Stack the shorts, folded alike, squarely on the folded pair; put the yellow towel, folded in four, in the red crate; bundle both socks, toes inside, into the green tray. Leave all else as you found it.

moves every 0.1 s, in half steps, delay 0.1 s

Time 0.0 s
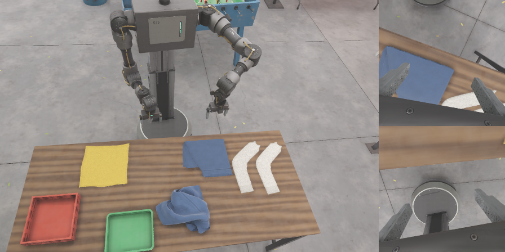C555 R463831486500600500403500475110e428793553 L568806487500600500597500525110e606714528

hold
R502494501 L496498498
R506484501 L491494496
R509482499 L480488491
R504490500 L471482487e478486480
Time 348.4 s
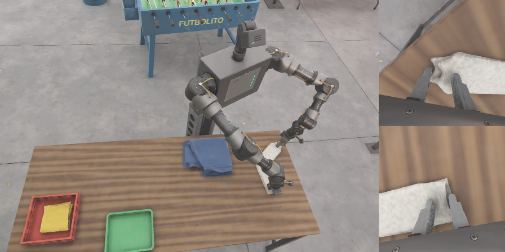C555 R661853385532594512518507402026e590754400 L685853466480598498432485428036e724742504

R500498496498500499500 L504500506503500497500
hold
hold
hold
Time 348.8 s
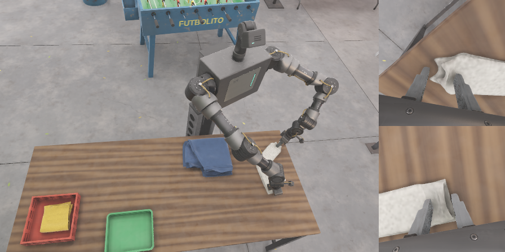C555 R661853384533594511518505402034e589754399 L686853467481598501432487428044e724742504

R494488499500500500503
R489472500497500501506
R481446498492500503500
R471428503491500505500
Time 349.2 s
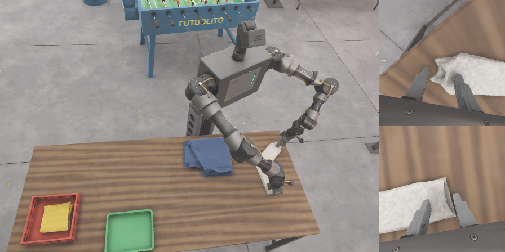C555 R660850384533594510518504402040e587752395 L686853467481598501432487428044e724742504

R450430511493500506500
R430444520498502506500
R420452525499502506500e437456449
R415454527501502509500
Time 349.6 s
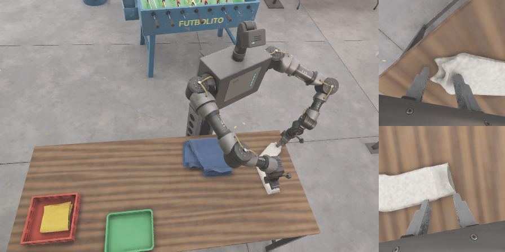C555 R648835387529596504516500401040e575741383 L686853467481598501432487428044e724742504

R414456529501502509500
R418456528501504507500
R418456528501504507500
R424462524501502507500
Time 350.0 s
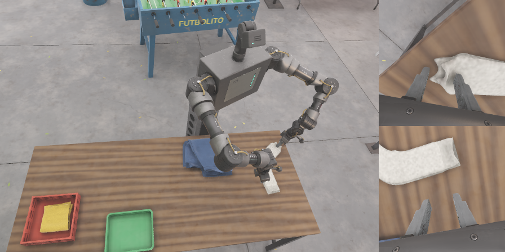C555 R631825392524597503514500401040e562733374 L686853467481598501432487428044e724742504

R443472517499502506500
R462482512
R482492507
hold
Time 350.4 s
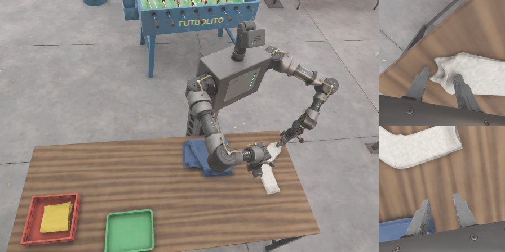C555 R620820396522598502513500401040e554728371 L686853467481598501432487428044e724742504

hold
hold
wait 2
L499502497499500497500
L496508494499498493500
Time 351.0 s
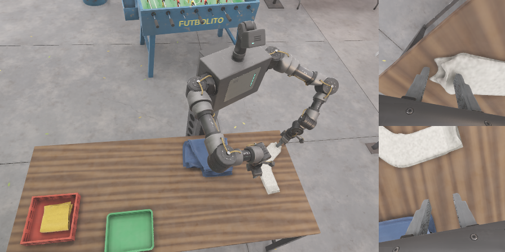C555 R620820396521598503513500401040e553728371 L686853467481598501432487428044e724742504

L493514495499498493500
L496516498
L500514500
L500510500
